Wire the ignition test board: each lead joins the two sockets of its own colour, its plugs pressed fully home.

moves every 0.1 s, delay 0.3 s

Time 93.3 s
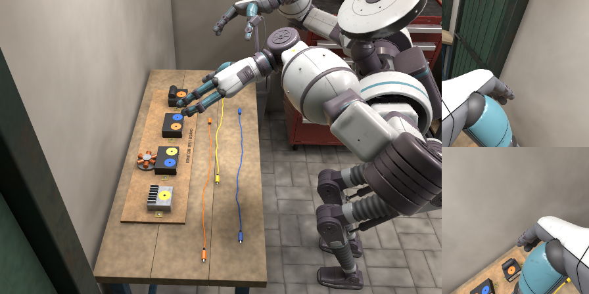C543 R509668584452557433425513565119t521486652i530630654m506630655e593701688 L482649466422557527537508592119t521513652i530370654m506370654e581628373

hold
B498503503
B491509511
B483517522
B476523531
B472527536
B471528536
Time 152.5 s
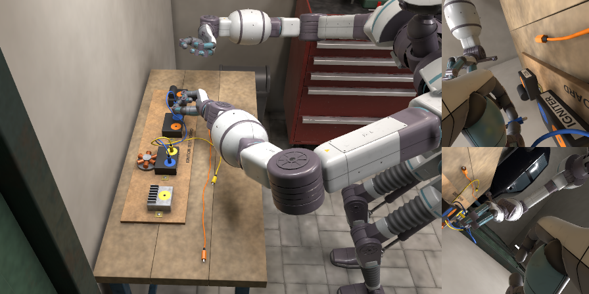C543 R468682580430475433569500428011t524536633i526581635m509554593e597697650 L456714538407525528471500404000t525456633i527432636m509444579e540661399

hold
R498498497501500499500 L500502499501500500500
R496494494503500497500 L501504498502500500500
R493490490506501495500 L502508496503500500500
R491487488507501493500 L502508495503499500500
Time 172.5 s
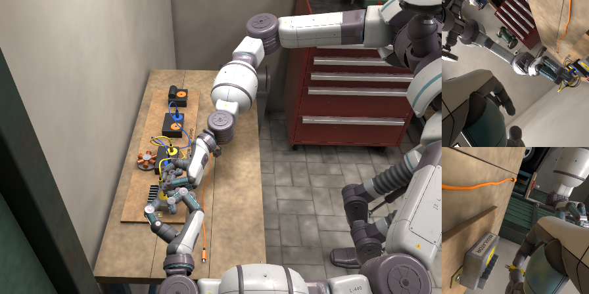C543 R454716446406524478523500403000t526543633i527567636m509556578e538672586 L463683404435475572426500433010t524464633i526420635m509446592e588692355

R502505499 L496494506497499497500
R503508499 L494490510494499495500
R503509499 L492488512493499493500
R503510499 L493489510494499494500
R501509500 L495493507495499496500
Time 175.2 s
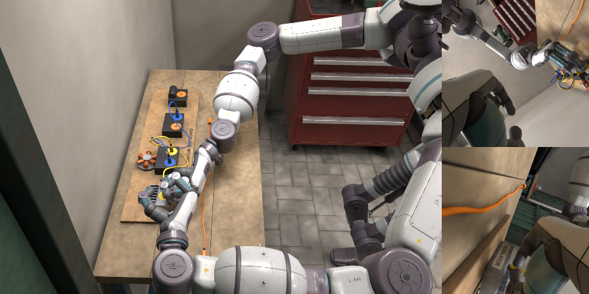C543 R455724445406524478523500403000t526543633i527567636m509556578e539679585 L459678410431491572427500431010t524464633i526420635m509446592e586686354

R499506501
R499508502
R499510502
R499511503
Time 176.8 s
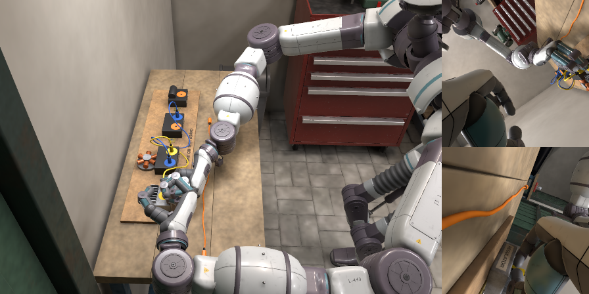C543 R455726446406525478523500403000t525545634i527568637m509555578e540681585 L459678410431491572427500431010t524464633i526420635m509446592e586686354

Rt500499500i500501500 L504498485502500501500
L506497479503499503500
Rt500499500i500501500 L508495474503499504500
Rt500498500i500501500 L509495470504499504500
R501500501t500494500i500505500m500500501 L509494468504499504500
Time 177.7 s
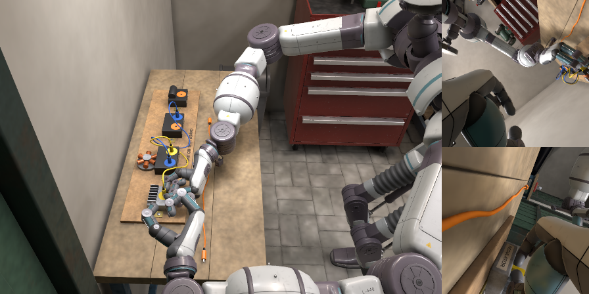C543 R456726446406524478523500403002t524541634i527571638m509555578e540681585 L464674394431481570429500430010t524464633i526420635m509446592e591685351

R530486507t500502500m500501505e501486516 L503497490502500501500
R534479509i500499500 L501499496
R535473509500500499500
R530471506500501498500m500500501
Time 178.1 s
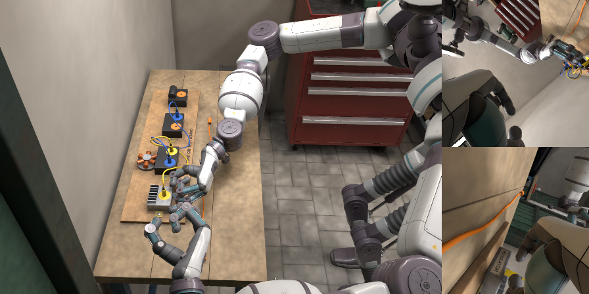C543 R463724448406524478523500403013t524534634i526581636m509553589e541680589 L467672383431476568430500429010t524464633i526420635m509446592e593685349

R523471502500503497500
R515478496499505493500e493473494
R508486490498507490500e491476485
R501493486498510488500e490483477
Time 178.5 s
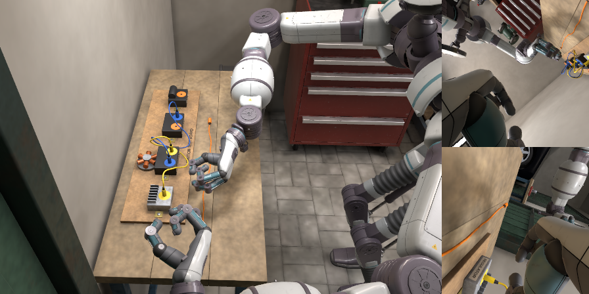C543 R477713451406525479522499402011t524536634i526581636m509554592e541670597 L467671382431475568430500429010t524464633i526420635m509446592e593685349

R498497484498511487500
R497499483498512487500
R497499484498513487500
R497500484497513487500
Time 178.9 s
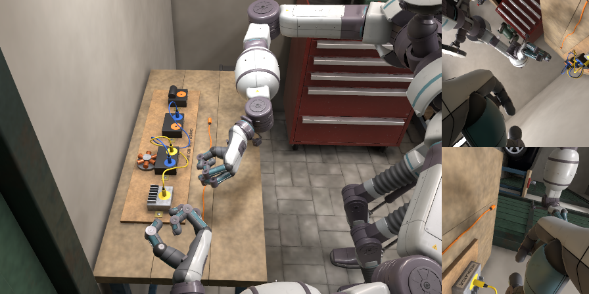C543 R481706448408537487511494401011t524536634i526581636m509554593e537661591 L467671382431475568430500429010t524464633i526420635m509446592e593685349

R497500484496514488500
R498500484496514489500e495500469
R498501484496513489500e496500470
R498501485495513490500
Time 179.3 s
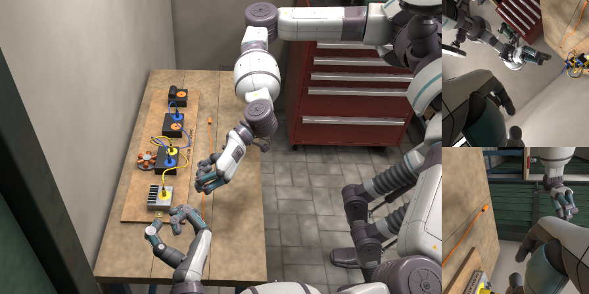C543 R480707441416555502491490401011t524536634i526581636m509554593e534659578 L467671382431475568430501429010t524464633i526420635m509446592e593685349

R499503487495514490500
R498503487494514491500
R498502487494513491500
R499504488493513491500
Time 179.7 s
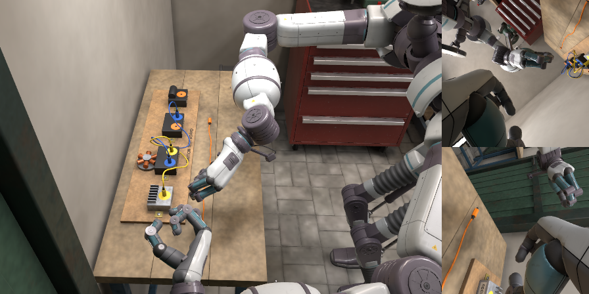C543 R479708435429569514469487406011t524536634i526581636m509554593e532661566 L467672382431475568430501429010t524464633i526420635m509446592e593685349

R500504488492514492500
R500505489492514493500e502510480
R500504490492513493500
R500505490491513493500
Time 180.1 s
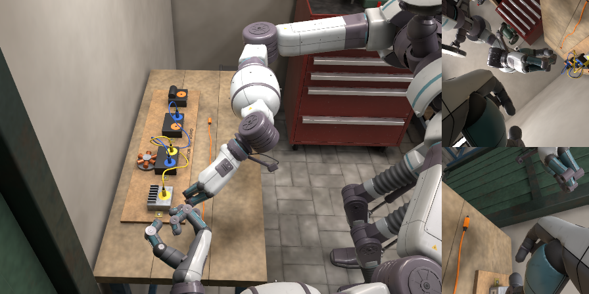C543 R479710430443580520448484416011t524536634i526581636m509554593e532666556 L467672382431475568430501429010t524464633i526420635m509446592e593685349

R501507491491513493500
R501507491490513493500e502505488
R501507492489513493500e500496491
R502506492489512494500e501500493
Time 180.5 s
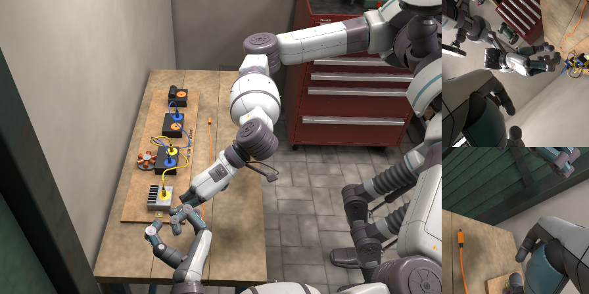C543 R480713425458589519430481431011t524536634i526581636m509554593e533671548 L467671382431475568430501429010t524464633i526420635m509446592e593685349

R502508493489512493500e501502495
R502508494488512493500e501502496
R502508494488511493500e502506498
R502509494488511493500e501505499
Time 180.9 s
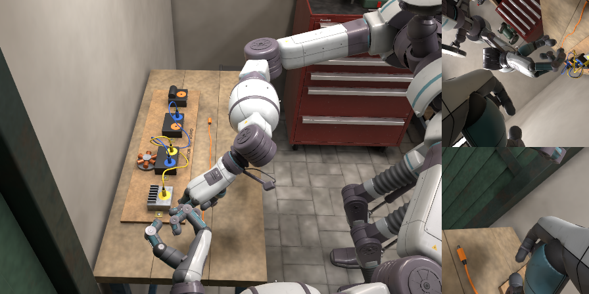C543 R481716421470595511416480450011t524536634i526581636m509554593e534673543 L467671382431475568430501429010t524464633i526420635m509446592e593685349

R502509495488511493500e500502500
R503508495487511493500e501506502
R504509495487510493500e502508503
R504511495487510493500e501505504
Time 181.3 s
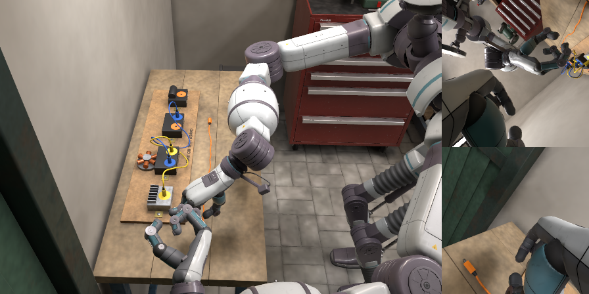C543 R482720418482598497407482469011t524536634i526581636m509554593e535675542 L467672382431475568430501429010t524464633i526420635m509446592e593685349

R503509495487510493500e502508504
R502509496488508494500e503514505
R502508497490507495500e502509505
R502506498493505496500e500501504
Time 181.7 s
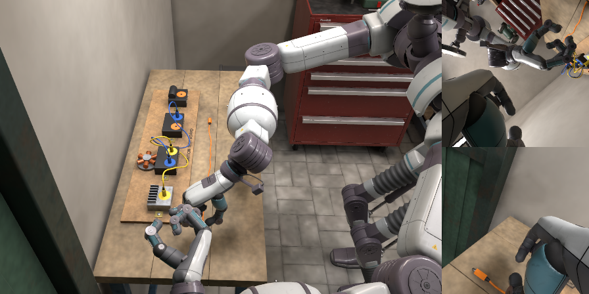C543 R484724415491598480401488488011t524536634i526581636m509554593e535677543 L467671382431475568430500429010t524464633i526420635m509446592e593685349

R502503498495503497500e498496502
hold
hold
hold
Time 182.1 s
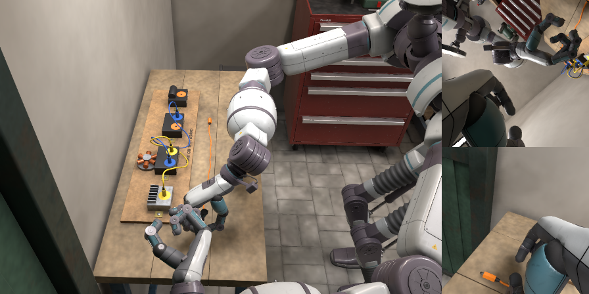C543 R485727413495594466400495500011t524536634i526581636m509554593e536680545 L467671382431475568430501429010t524464633i526420635m509446592e593685349

hold
R500504495
R500510489500501500500
R501517481
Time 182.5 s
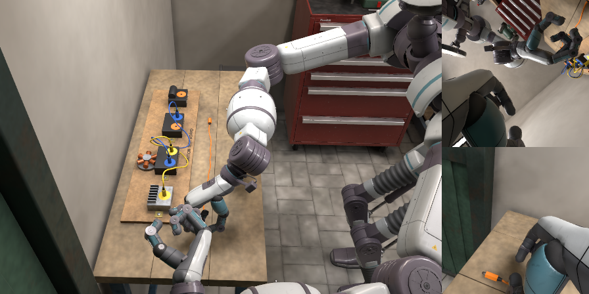C543 R485727412496593464400496501011t524536634i526581636m509554593e535679545 L467671382431475568430501429010t524464633i526420635m509446592e593685349

R501521477500501500500e506508476
R501520481
R500516489
R500513495
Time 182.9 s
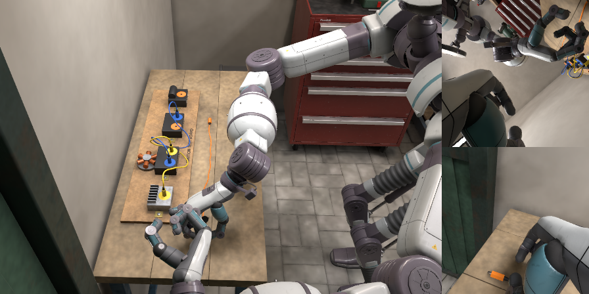C543 R485731408496593464400497502011t524536634i526581636m509554593e537682540 L467671382431475568430500429010t524464633i526420635m509446592e593685349

R500510498
R500507499
R500505500
hold
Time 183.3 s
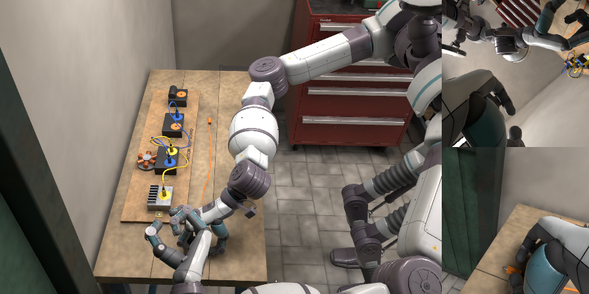C543 R485739402496593464400497502011t524536634i526581636m509554593e539685534 L467672382431475568430501429010t524464633i526420635m509446592e593685349

Rt499499501
Rt499498501
hold
Rt499499501i500498500
Rt499503501i500495500
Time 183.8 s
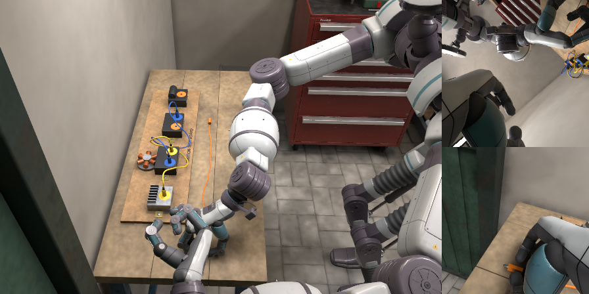C543 R486740402496593464400497502010t525537632i526580635m509554593e539686534 L467671382431475568430500429010t524464633i526420635m509446592e593685349

Ri501495500
Ri501495500
Rt500502501i501495500
Rt499502501i500495500
Rt499503501i500495500
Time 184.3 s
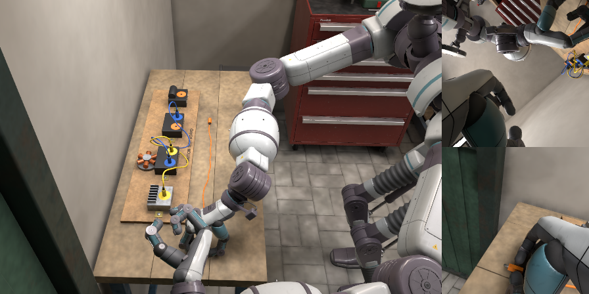C543 R486740402496593464400497502006t525539632i527576635m509554593e539686534 L467671382431475568430500429010t524464633i526420635m509446592e593685349

Rt499504501i500495500
Ri501495500
Rt500503499i501497498
Rm500500498
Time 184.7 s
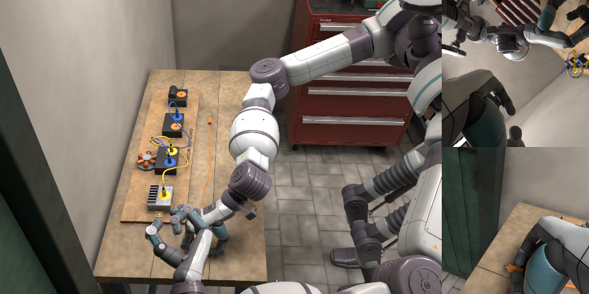C543 R486740402496593464400497502001t525541633i527569636m509554593e539686534 L467671382431475568430500429010t524464633i526420635m509446592e593685349

Rt500504499i501496498m500500497
hold
Rm500500498
hold
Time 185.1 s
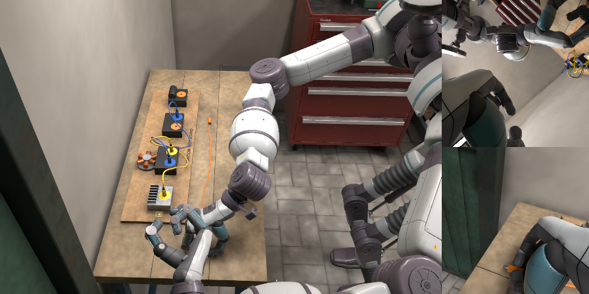C543 R486740402496593464400497502000t525541632i528568635m509554592e539686534 L467671382431475568430500429010t524464633i526420635m509446592e593685349

hold
R499503500
R499500500m500500499
R499495500
R499490500e497491500
R500483500502499502500t500505498i500495498m500500499
R501479499504497503500t500506498m500500497
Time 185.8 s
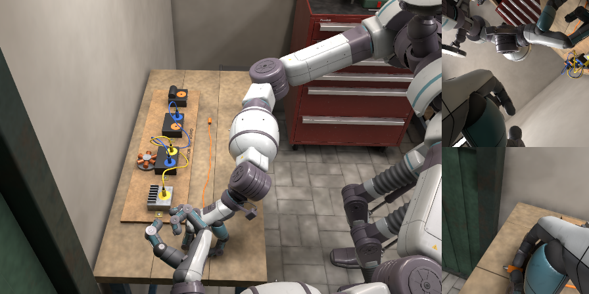C543 R486740402496593464400497502000t525542633i528567636m509554589e539686534 L467672382431475568430501429010t524464633i526420635m509446592e593685349

R501477499506495505500t501506498m500500496
R500475501508494507500i501495497m500500496
R500476507510492509500m500500496e493472502
R499479515512491510500e492471509 L500500501
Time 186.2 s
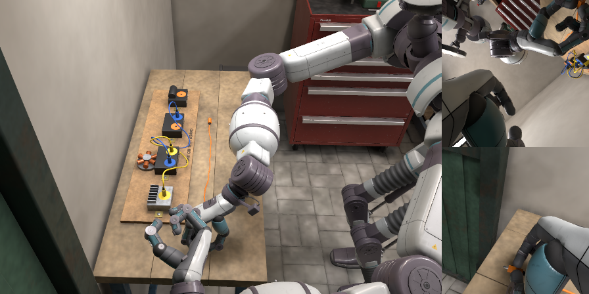C543 R486732402494594468400493499000t524542633i527567636m509554586e538681533 L467671382431475568430500429010t524464633i526420635m509446592e593685349

R496483527512491510500m500500497e491474520 L500500505
R495487536512491510500m500501497e493488530 L498501511500501500500
R493489543512491510500e495497537 L496502519500502500500
R493491545512490510500t501507497i501494497 L495503528500503500500
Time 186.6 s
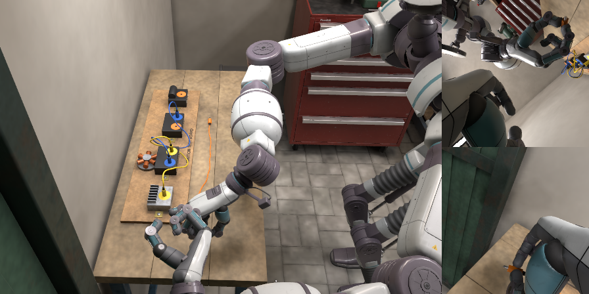C543 R485722407483597482403480485000t524542634i527567636m509554582e535670535 L467672382431475568430501429010t524464633i526420635m509446592e593685349

R493492547512490510500t501508496i501493496m500501499 L494504535500504500500e491504507
R493491547512491510500t501509496i501492496 L493503539500504500500
R493491547512491510500t501510495i502491495e499478540 L493503541500504500500
R494493546513491509500t501509496e501478541 L493505541500505500500
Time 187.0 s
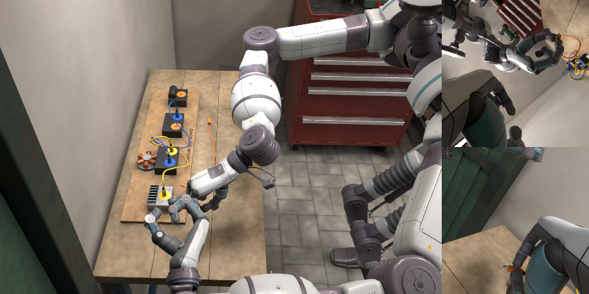C543 R482717426469595496411470467000t524542633i527567636m509555579e532666550 L465673392434475570427501432010t524464633i526420635m509446592e591687351

R493492547513491509500t501510496e503478541 L493505540500505500500
R493492547512491510500t501509496i501492495e505477541 L493505541499505500500
R494493547512491510500i501491495e507477542 L493504541499504500500
R494492547512491510500t501508496i501492495e509478541 L493503541500504500500
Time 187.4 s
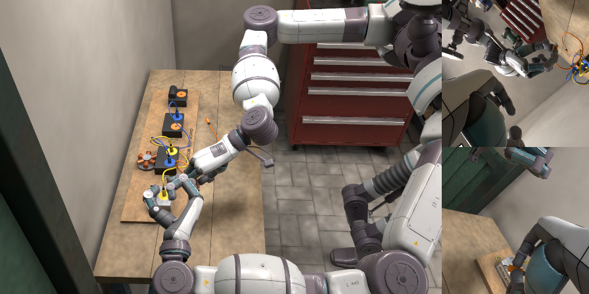C543 R479713447455589508422465449000t525543633i528567636m509556578e532657568 L463674410439474575423501437010t524464633i526420635m509446592e586689356

R493492547512491510500t501505497i501495497e511479541 L493505541500505500500
R493492547512491510500t501505498e514481543 L492504541500505500500
R493493548512491509500e516483542 L492504541500505500500
R493492548512491509500e518483542 L493504541500504500500
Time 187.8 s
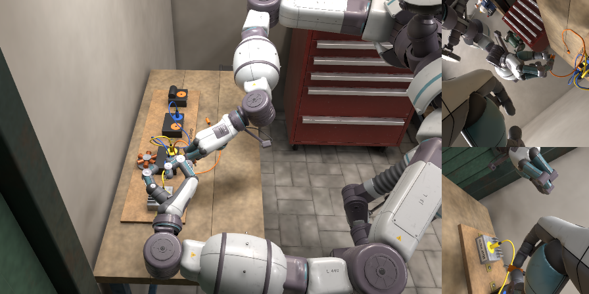C543 R476709468439578516436464432000t525543633i527567636m509556578e535647587 L460676429444475579418500442010t524464633i526420635m509446592e579692362

R494494548512491510500e520486541 L494505541500504500500
R493492548512490510500e523486541 L493501540500504500500
R493493548512490510500e525488541 L493504541499505500500
R493494548512491510500e527490541 L493506542499505500500
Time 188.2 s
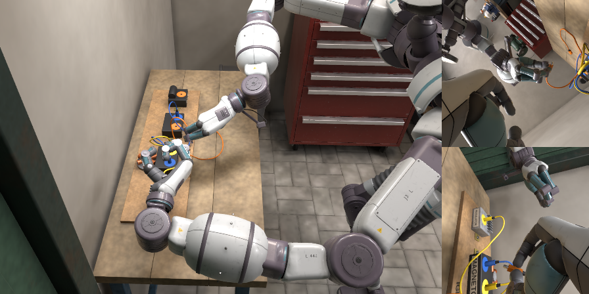C543 R472705490426564520452470418000t525543633i527567636m509556578e542639605 L457679447450475583415500448010t524464633i526420635m509446592e570695371

R491495546512491510500e527493537 L492504541500504500500
R488497542512491510500e525497533 L492502540500504500500
R485508534512491510500e518506524 L494507536500504499500e483503523
R480513525511491510500e512510516 L494503530500503500500
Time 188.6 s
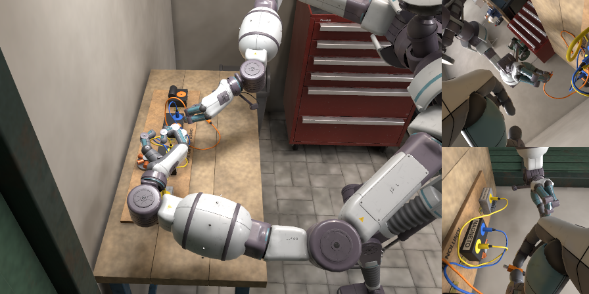C543 R469701510414547519469480407000t525543633i527567636m509556578e553634624 L454680465456475586411500455010t524464633i526420635m509446592e562697381

R477517514509492509500 L495500520500502500500
R481525506508494506500 L498504513
R486521502505496504500t501507497i501494497 L499502506
R491514500503498503500t501506497i501495497
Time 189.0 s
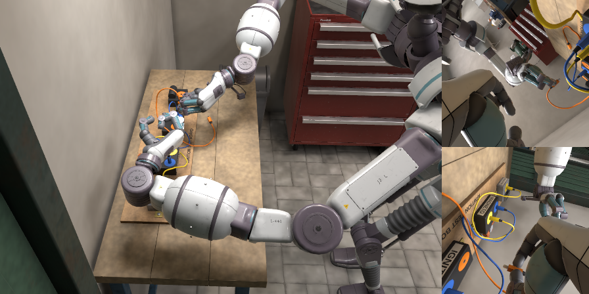C543 R462704524406531513484494401000t525542633i527567636m509556578e562635634 L451681480461475588409500460010t524464633i526420635m509446592e555696392

R497509500t501505498
R500504499t500505498i501494497
R500502500
hold
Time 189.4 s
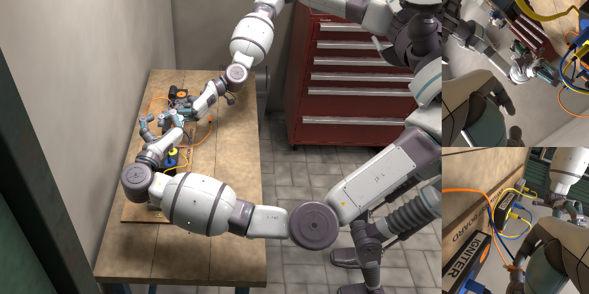C543 R456712525404524510490500401000t525543633i527567636m509556578e561643634 L451682483461475589408501460010t524464633i526420635m509446592e553696394

hold
hold
R500502499499502500500e497500497
R501506498497505500500e495504495
R501510496496508500500e492510491
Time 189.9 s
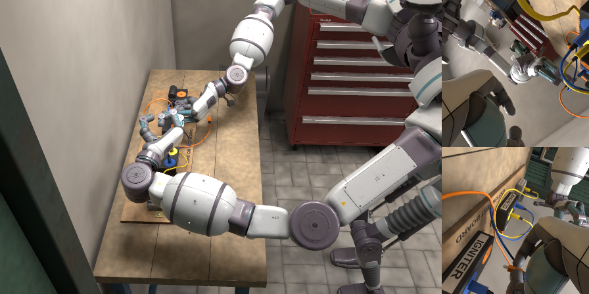C543 R456713525404524510489500401000t525542633i527567636m509556578e560645633 L451682483461475589408501460010t524464633i526420635m509446592e553696394

R500511496496510501500e491513489
R501512497496508500500t500506498e493513491
R501510498497505500500t500507497i501493496
R501508500t500505498i501494497
